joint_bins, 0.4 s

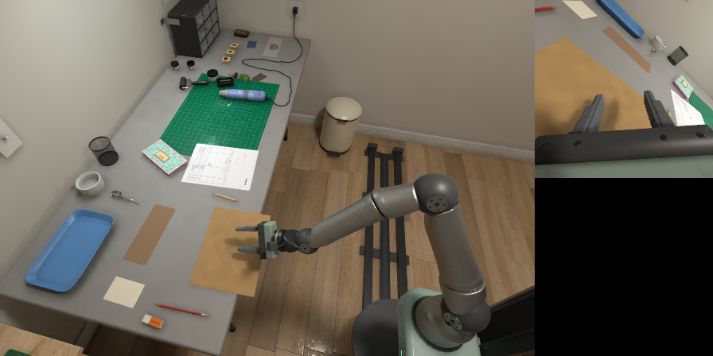R joints 43 35 41 114 2 -30 110, 706 -74 78, 94 1 -34, 25 -71 66, 55. Torso joints 287. Base. Camera 531 338 973, 13 -60 -79, -97 -22 1

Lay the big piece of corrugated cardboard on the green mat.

132 121 116 169 92 71 106 114 128 128 128 128
